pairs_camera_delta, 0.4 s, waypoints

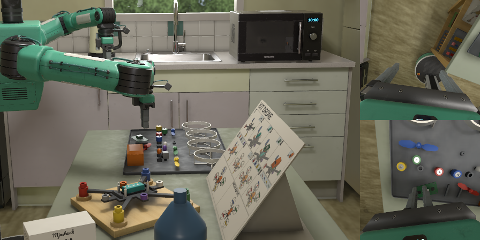R -132 17 1998, 1 97 24, 35 22 -91, 14. L -316 -241 2293, 0 97 24, 25 23 -94, 110. Base. Camera 1341, -1 -97 -24

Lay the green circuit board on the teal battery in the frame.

R: position x=-18 y=-17 z=-26 rotation rx=-0.1 ry=-5.5 rz=-1.4 grip=+22 | L: position x=+0 y=+0 z=+0 | base forward=+0 left=+0 turn_left=+0.0
